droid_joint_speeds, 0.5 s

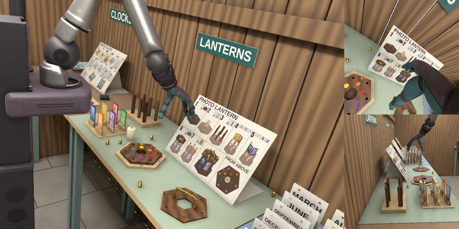R joints 13 25 -20 126 -83 -26 61, 448 -150 240, 0 0 -100, 100 0 0, 96, tips 15 -12 123, 21 106 124, 4 106 125, -13 107 122, -28 104 102. Torso joints 870. Base. Camera -113 -999 646, 50 78 -37, 86 -48 16

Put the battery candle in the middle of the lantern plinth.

[-0.01, -0.02, 0.00, 0.02, 0.00, 0.01, 0.00, 0.00, 0.000, 0.000, 0.000, 0.000, 0.000, 0.000, 0.000, 0.000, 0.000, 0.000, 0.000, 0.000, 0.000, 0.000, 0.000, 0.000, -0.029, 0.048, 0.000]
